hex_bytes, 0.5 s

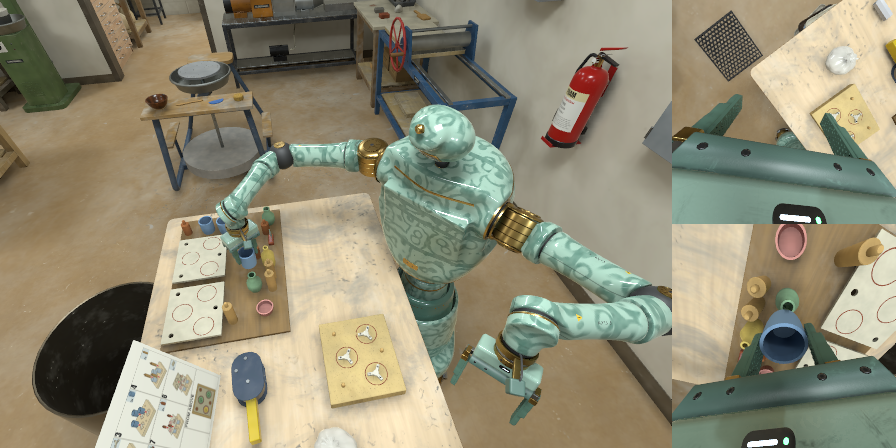R -324 907 748, 0 100 0, -71 0 -70, 55. L 274 743 240, -22 94 -27, -79 0 62, 110. Base. Camera 1828, -2 72 70, 100 3 0

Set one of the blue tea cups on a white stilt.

DB578D8078008008008D9800800800800800800000800800800
